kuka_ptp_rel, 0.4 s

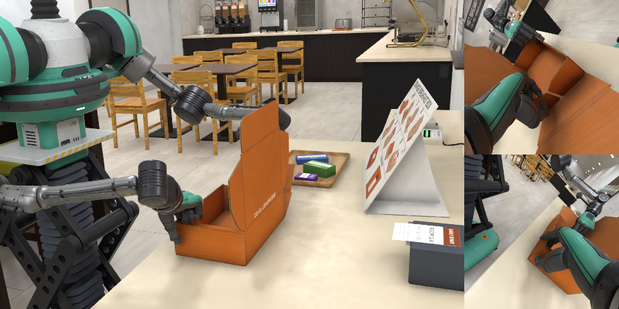R joints 28 33 -29 87 89 -87 -81, 415 -128 46, -3 20 -98, -23 95 21, 26, tips 17 37 124, 24 99 127, 6 58 125, -10 43 55, -21 41 53. L joints 38 30 -37 78 82 -73 -82, 506 114 40, 20 -12 -97, 13 99 -9, 0, tips 20 -36 106, 20 -50 106, 7 -45 62, -10 -43 56, -22 -42 50. Torso joints 355. Base. Camera 943 -921 495, -43 86 -28, 90 43 -5

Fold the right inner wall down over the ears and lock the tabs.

R: PTP_REL {A1 -0.09, A2 0.08, A3 0.03, A4 0.16, A5 0.02, A6 0.03, A7 0.03}
R: GRIP(23.8)
R: SET_ring({ring_x 0.1, ring_y -0.2, ring_z 1.3})
L: PTP_REL {A1 0.20, A2 0.20, A3 0.12, A4 0.61, A5 0.02, A6 -0.34, A7 0.59}
L: SET_thumb({thumb_x -3.0, thumb_y 21.2, thumb_z 10.1})
L: SET_index({index_x -4.0, index_y -19.2, index_z 14.9})
